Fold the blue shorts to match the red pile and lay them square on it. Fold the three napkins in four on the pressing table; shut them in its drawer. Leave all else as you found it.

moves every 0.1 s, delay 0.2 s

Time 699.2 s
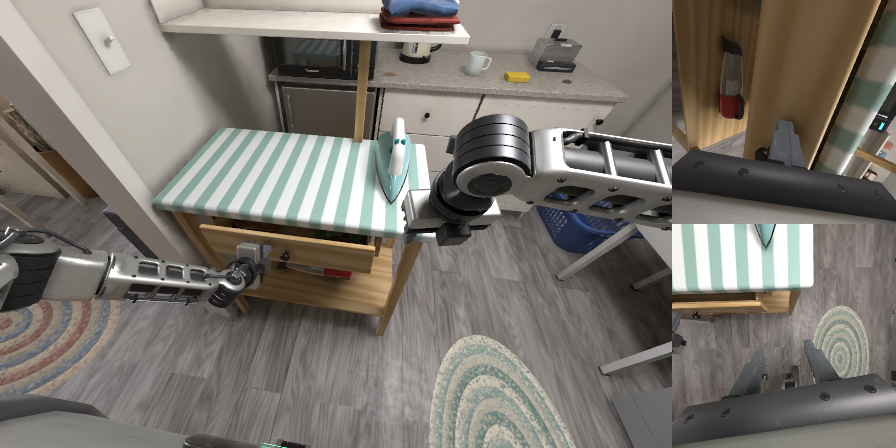C549 R536585319504595530600495503054e602535279 L448645358514552584509415552000e397562290 E509549

L502500512
L502500510
L501500508
L501500506
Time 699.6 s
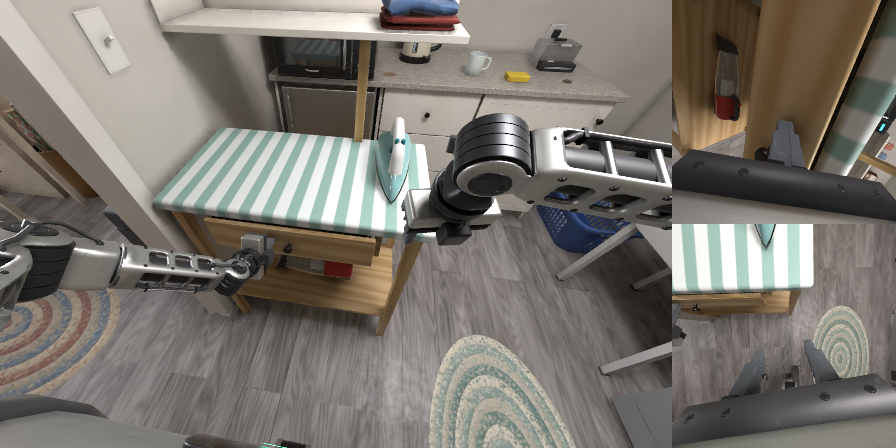C549 R536585319504595530600495503054e602535279 L449645364514552584509415552000e400562293 E509549

hold
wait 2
L500500502
L500500503
L501501504
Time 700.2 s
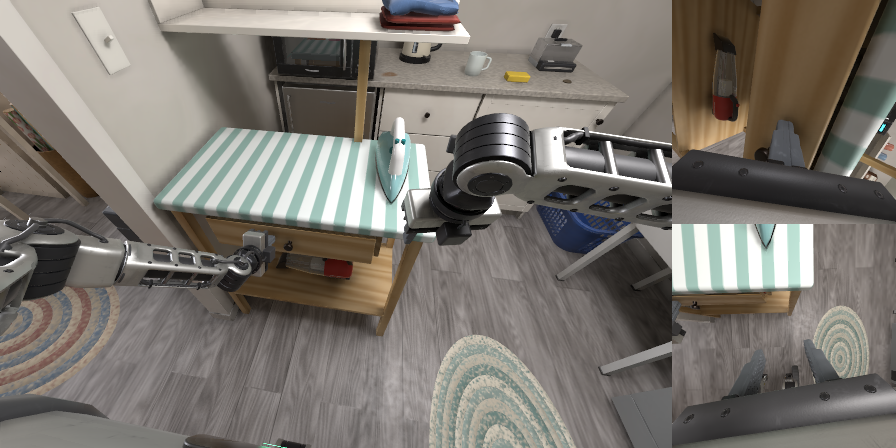C549 R536585319504595530600495503054e602535279 L450645366514552584509415552000e401562293 E509549

L501501504
L501501504
L500501504
L500501504
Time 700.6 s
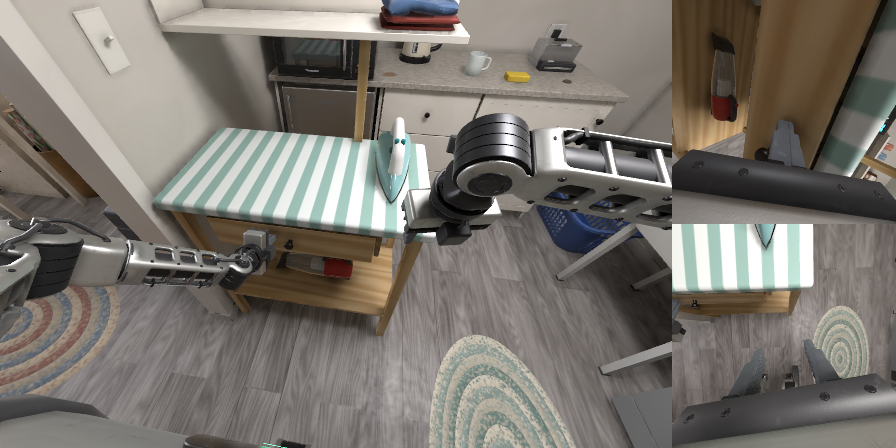C549 R536585319504595530600495503054e602535279 L450645367514552584509415551000e402563294 E509549

L501501504
L501500504
L501500504
L501500504
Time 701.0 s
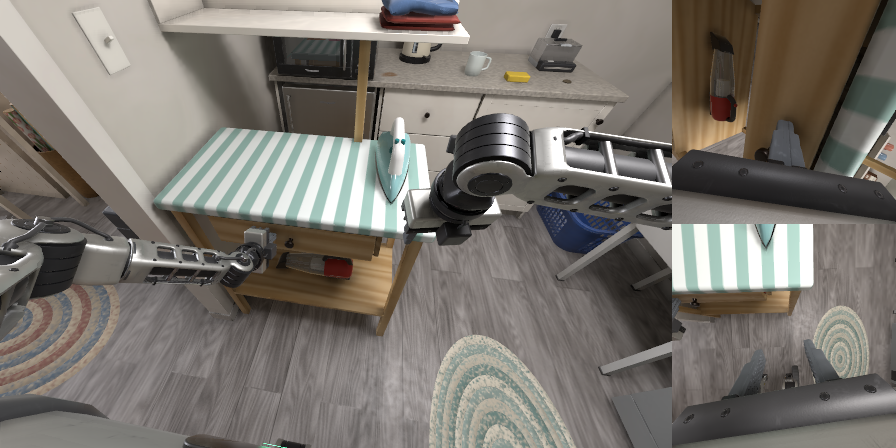C549 R536585319504595530600495503054e602535279 L450645369514552584509415551000e403563294 E509549

L501500504
L501500504
L501500505
L501501506
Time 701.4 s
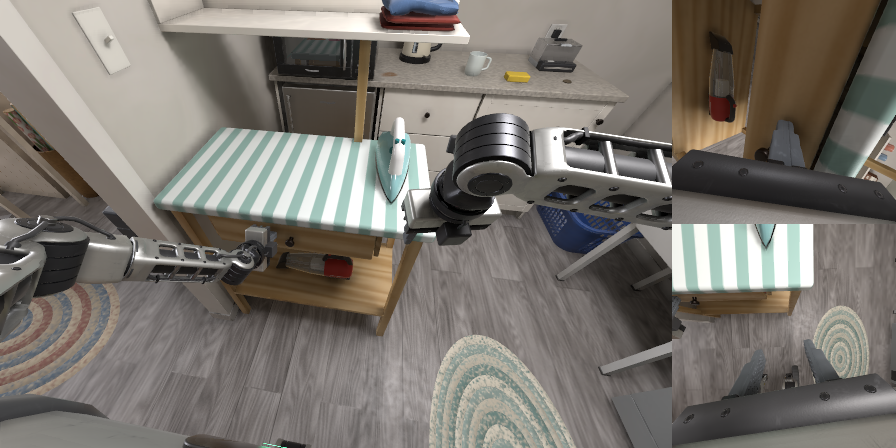C549 R536585319504595530600495503054e602535279 L450645370514552584509415552000e403563295 E509549

L501501508
L500501501
hold
hold
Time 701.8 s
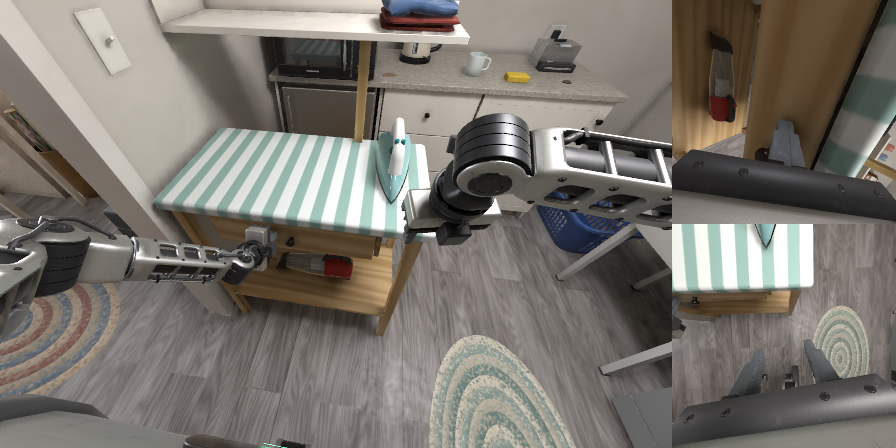C549 R536584319504595531600495503054e602535280 L450645370514552584509415552000e403563295 E509549

hold
hold
hold
L500500495500500500510
L499499489500500500514
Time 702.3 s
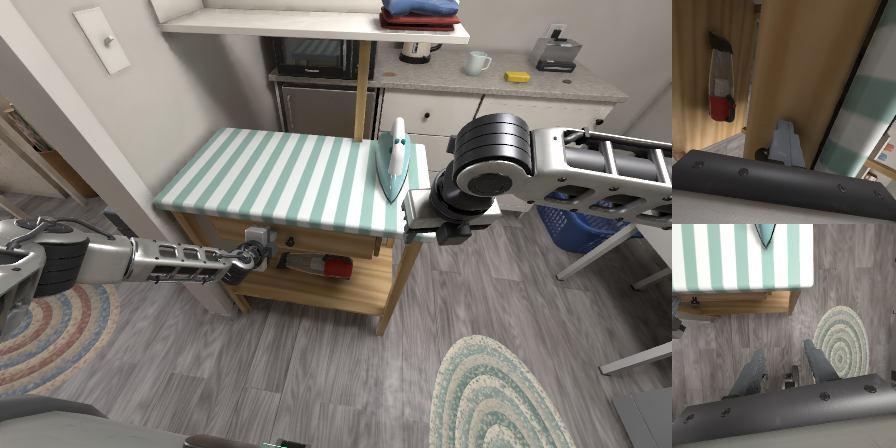C549 R536585319504595530600495503054e602535279 L450645370514552584509415551000e403563294 E509549

L496498481
L495497475500499500514
L495494472
L495490471501500500515
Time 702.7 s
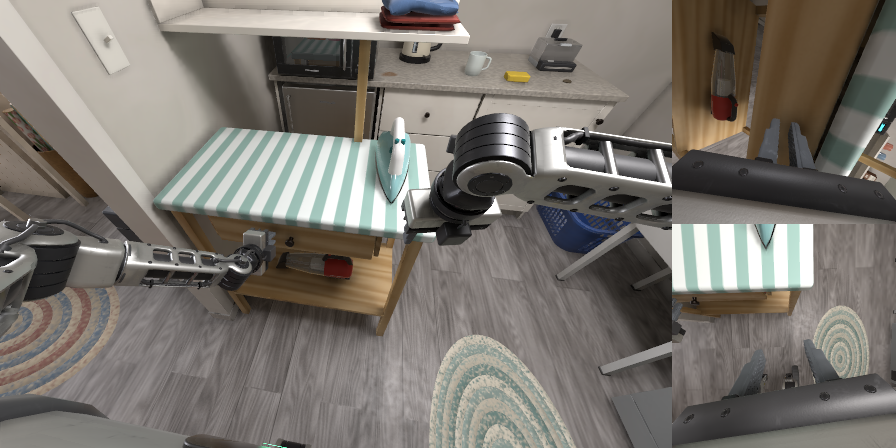C549 R536585319504595530600495503054e602535279 L449644365514552584509415551014e400563292 E509549

L494486471502501499500e483491489
L494483473503500499515
L494480476503500500500
L494479477502500500510
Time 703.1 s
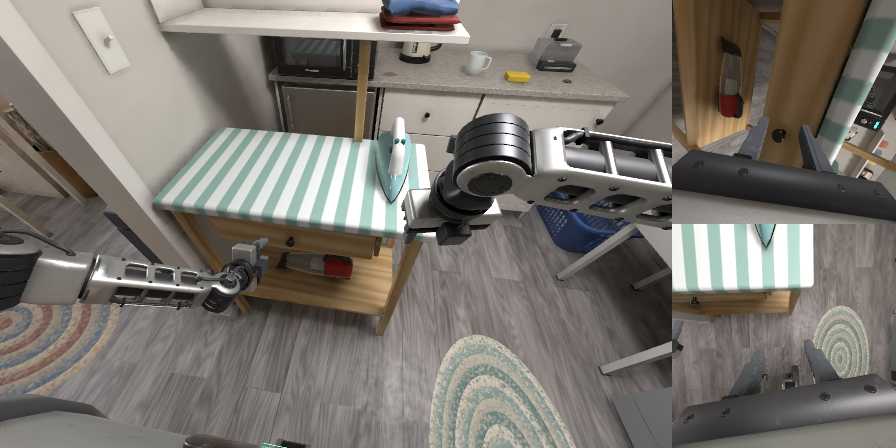C549 R536585319504595530600495503054e602535279 L447640352514551585508414550043e393560287 E509549

L494477480502500499500
L495476482502500500509
L496474484503500500500
L496472486503500499507
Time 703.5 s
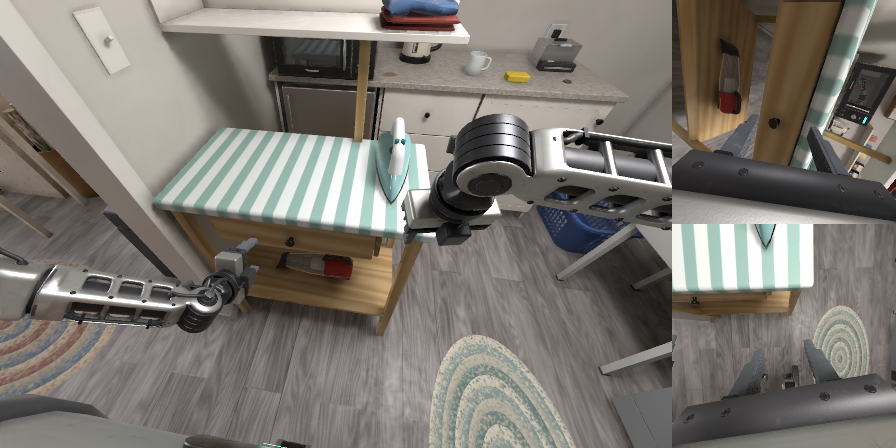C549 R536585319504595530600495503054e602535279 L444630342514548587507412547068e385555282 E509549

L496473487
L497474490502500500504
L498479493
L499485496501500500500
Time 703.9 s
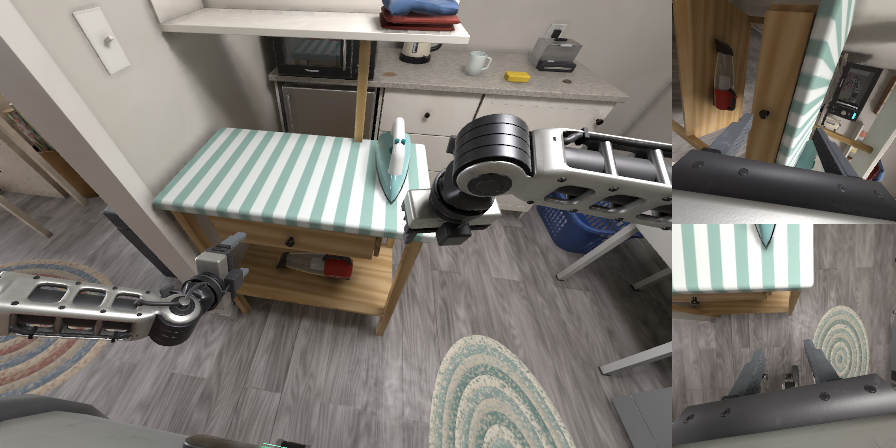C549 R536585319504595530600495503054e602535279 L442618335514545588507411545084e379549275 E509549

L499492498
hold
hold
hold
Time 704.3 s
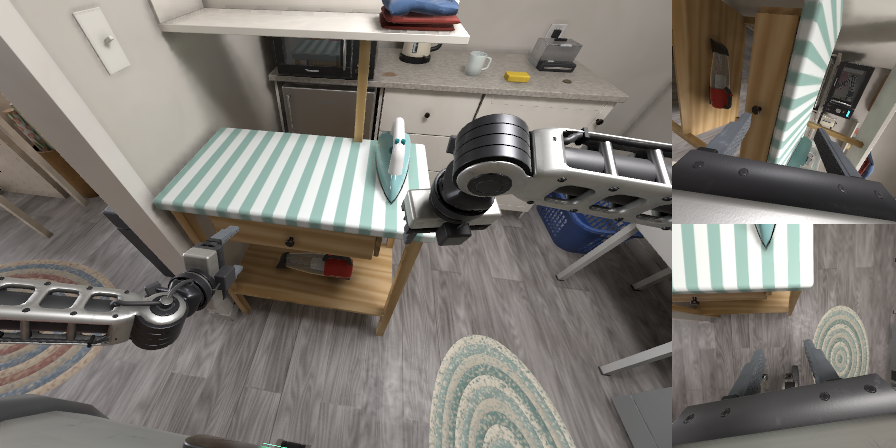C549 R536585319504595530600495503054e602535279 L442611333514544589507410543088e376545272 E509549

hold
hold
hold
hold
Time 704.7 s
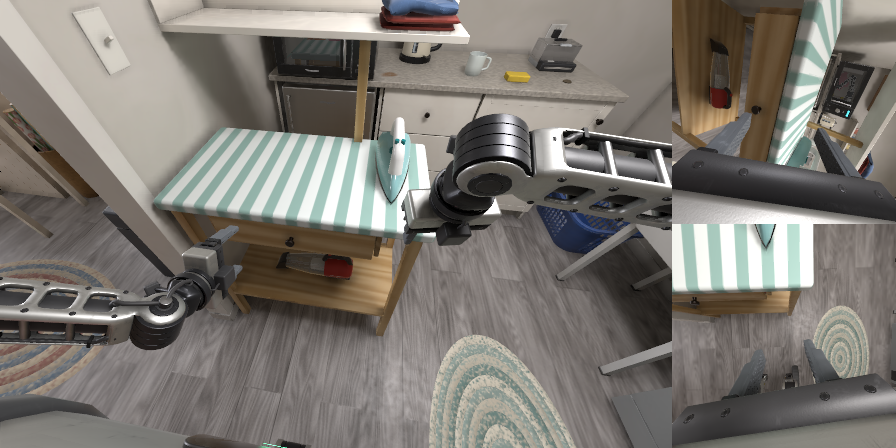C549 R536585319504595530600495503054e602535279 L442611333514544589507410543088e376545272 E509549

hold
hold
hold
hold
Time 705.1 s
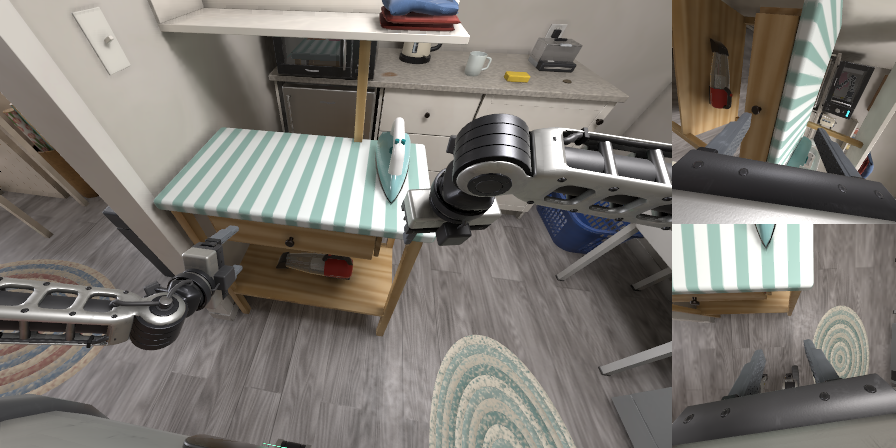C549 R536585319504595530600495503054e602535279 L442611333514544589507410543088e376545272 E509549

done
